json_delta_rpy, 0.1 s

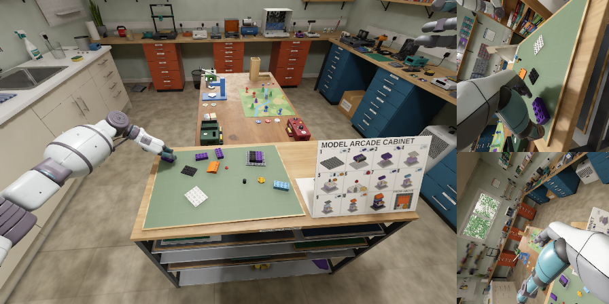R 519 -417 617, 72 69 -12, 61 -70 -38, 119, tips 21 -14 152, 30 130 154, 6 130 155. L 800 252 50, 42 -25 -87, 48 87 -2, 52, tips 22 -9 153, 22 -107 154, 8 -55 93. Camera 140 -6 670, 73 -5 -69, -7 -100 0

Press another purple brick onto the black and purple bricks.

{"left": {"position": {"x": 0.1, "y": 0.3, "z": -4.8}, "grip": 0.41, "thumb": {"thumb_x": 0.0, "thumb_y": -3.3, "thumb_z": 0.0}, "index": {"index_x": 0.0, "index_y": 3.2, "index_z": 0.0}}}
